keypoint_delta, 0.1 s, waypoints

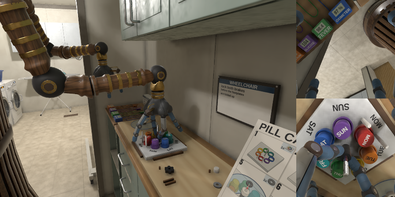R 36 381 785, 0 100 0, -37 0 93, 17, tips 0 -18 177, 116 0 177, 0 18 177, -122 0 175. L -293 257 1175, 0 100 0, 43 0 -90, 195, tips 0 110 179, 110 0 179, 0 -110 179, -110 0 179. Base. Camera 457, -1 25 97, 100 3 0

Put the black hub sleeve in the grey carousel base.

R500499500502501496498501504t500499500i500500500m500501500r500500500 L501500499499500501499499501 B500500500
